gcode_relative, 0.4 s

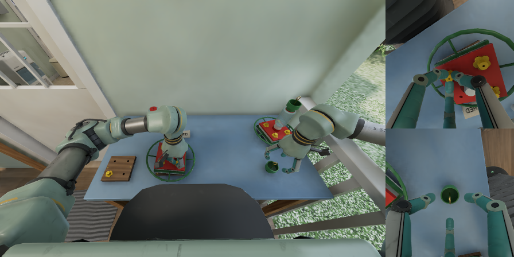R 361 -368 94, 0 0 -100, -63 78 0, 65, tips 0 -40 147, 35 20 147, -35 20 147. L 363 60 89, -5 1 -100, -1 100 1, 8, tips 0 12 147, 13 -4 146, -10 -6 144. Base. Camera 103 -3 597, 66 -1 -75, -1 -100 0

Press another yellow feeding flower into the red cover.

T2 G91 G1 X1.0 Y-0.5 Z2.3 A1.9 B0.0 C0.0 S0.0
